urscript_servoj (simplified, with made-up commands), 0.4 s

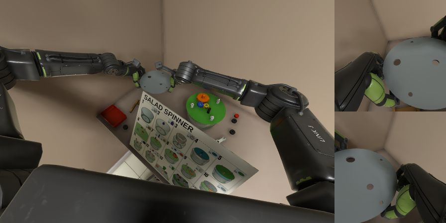R joints 75 13 -87 83 41 -64 87, 575 69 130, 3 29 -96, 100 -4 2, 29, tips 16 16 107, 16 77 108, 6 43 74, -10 40 66, -21 40 59. L joints 100 50 -122 94 70 -27 63, 578 218 132, 1 -30 -95, -100 5 -2, 29, tips 16 -17 107, 16 -77 108, 6 -43 74, -10 -40 66, -22 -39 60. Torso joints 447. Base. Head 9 56. Camera 95 13 604, 55 8 -83, 15 -99 0
right: servoj([1.3148, 0.2220, -1.5190, 1.4506, 0.7070, -1.1165, 1.5213])
right: rq_move(177)
right: set_thumb([0.016, 0.016, 0.107])
right: set_index([0.016, 0.077, 0.108])
right: set_middle([0.006, 0.043, 0.074])
right: set_ring([-0.010, 0.040, 0.066])
right: set_little([-0.021, 0.040, 0.059])
left: servoj([1.7489, 0.8801, -2.1309, 1.6448, 1.2147, -0.4790, 1.0930])
left: rq_move(179)
left: set_thumb([0.016, -0.017, 0.107])
left: set_index([0.016, -0.077, 0.108])
left: set_middle([0.006, -0.043, 0.074])
left: set_ring([-0.010, -0.040, 0.066])
left: set_little([-0.022, -0.039, 0.060])
set_torso([0.447])
set_base([0.000, 0.000, 0.0000])
set_head([0.1498, 0.9781])

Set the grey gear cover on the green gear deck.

right: servoj([1.3584, 0.3637, -1.4790, 1.6371, 0.7145, -1.2756, 1.6402])
right: set_thumb([0.016, 0.017, 0.106])
right: set_index([0.016, 0.078, 0.108])
right: set_middle([0.006, 0.044, 0.074])
left: servoj([1.7931, 0.7390, -2.0919, 1.5712, 1.4689, -0.5050, 0.8487])
left: rq_move(180)
left: set_index([0.016, -0.077, 0.107])
left: set_middle([0.006, -0.043, 0.075])
left: set_little([-0.021, -0.039, 0.059])
set_base([0.000, 0.000, -0.0002])
